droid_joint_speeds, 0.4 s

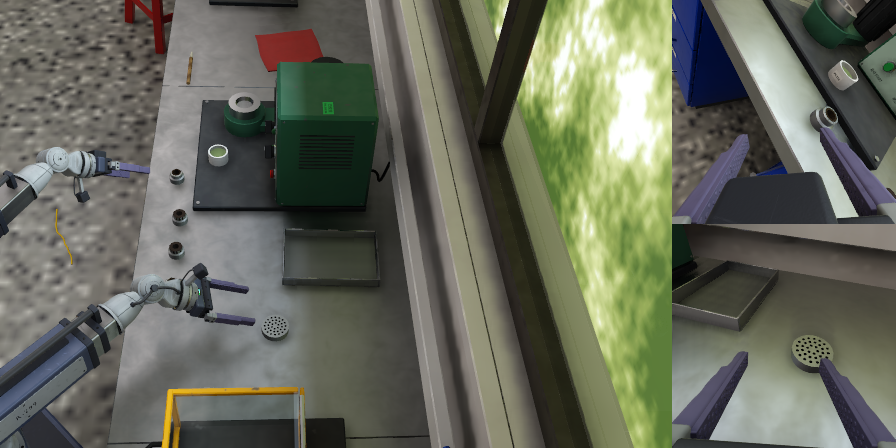R joints -3 15 15 -48 -46 -122, 651 -266 53, 72 -50 -48, -57 -82 0, 80. L joints 16 52 83 36 -45 0, 754 271 31, 79 -20 -57, 22 -78 58, 80. Torso joints 478. Camera -17 -1011 1479, 53 40 -75, 66 -74 7

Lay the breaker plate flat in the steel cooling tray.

[0.31, 0.033, 0.033, 0.42, 0.12, -0.46, 0.00, 0.00, 0.000, 0.000, 0.00, 0.00, 0.00, 0.00, 0.000]
